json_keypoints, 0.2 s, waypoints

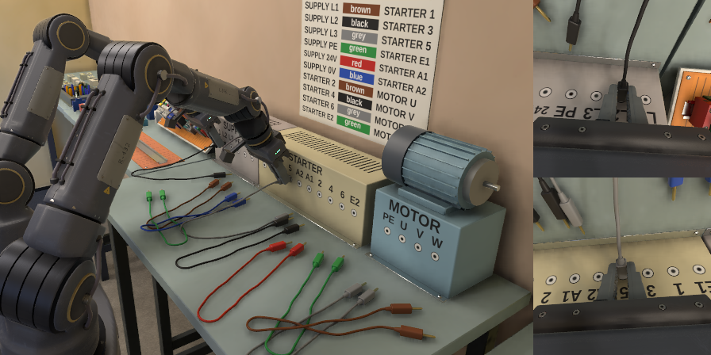R 635 28 78, 50 -1 -87, 1 100 -1, 12. L 635 348 78, 50 0 -87, 0 100 0, 12. Base. Camera 8 -831 526, 52 76 -39, 83 -56 0
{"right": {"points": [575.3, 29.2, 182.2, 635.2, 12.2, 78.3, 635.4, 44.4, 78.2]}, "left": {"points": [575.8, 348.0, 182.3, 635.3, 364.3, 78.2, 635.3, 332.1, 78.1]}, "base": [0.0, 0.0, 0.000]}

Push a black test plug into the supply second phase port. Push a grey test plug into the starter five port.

{"right": {"points": [574.9, 29.2, 182.2, 634.9, 18.2, 78.4, 635.0, 38.7, 78.3]}, "left": {"points": [575.7, 348.3, 182.2, 635.2, 358.6, 78.1, 635.2, 338.6, 78.0]}, "base": [-0.3, 0.0, 0.000]}
